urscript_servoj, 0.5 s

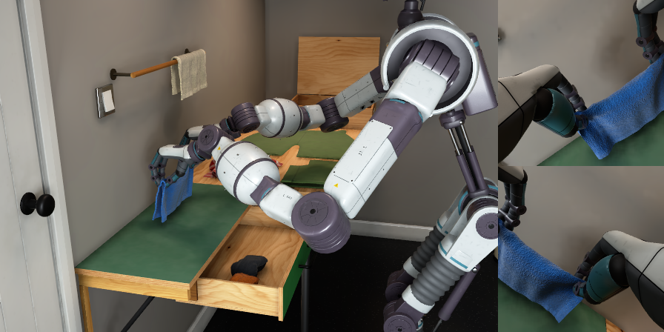R joints 70 31 -62 104 5 -64 60, 815 -12 926, 42 6 -91, 90 14 42, 1, tips 22 47 153, 30 68 155, 6 68 154. L joints 52 39 -36 107 14 -54 39, 815 186 924, 42 -6 -90, -89 14 -43, 0, tips 22 -50 152, 29 -72 155, 6 -69 153. Torso joints 487. Base. Camera 105 1658 1491, 27 -91 -31, -96 -28 -2
servoj([1.2222, 0.5447, -1.0887, 1.8201, 0.0863, -1.1111, 1.0551]) # right
rq_move(253) # right
set_thumb([0.022, 0.047, 0.153]) # right
set_index([0.030, 0.068, 0.155]) # right
set_middle([0.006, 0.068, 0.154]) # right
servoj([0.9069, 0.6737, -0.6257, 1.8691, 0.2462, -0.9409, 0.6736]) # left
rq_move(255) # left
set_thumb([0.022, -0.050, 0.152]) # left
set_index([0.029, -0.072, 0.155]) # left
set_middle([0.006, -0.069, 0.153]) # left
set_torso([0.487])
set_base([0.000, 0.000, 0.0000])

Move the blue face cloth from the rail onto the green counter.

servoj([1.1268, 0.5618, -1.1010, 1.8475, -0.0682, -1.0609, 1.1336]) # right
rq_move(254) # right
set_thumb([0.023, 0.064, 0.147]) # right
set_index([0.029, 0.056, 0.150]) # right
set_middle([0.007, 0.064, 0.152]) # right
servoj([0.7850, 0.6764, -0.5996, 1.8930, 0.1255, -0.8337, 0.7178]) # left
rq_move(254) # left
set_thumb([0.023, -0.063, 0.148]) # left
set_index([0.029, -0.060, 0.150]) # left
set_middle([0.006, -0.065, 0.151]) # left
set_base([0.000, 0.000, 0.0001])
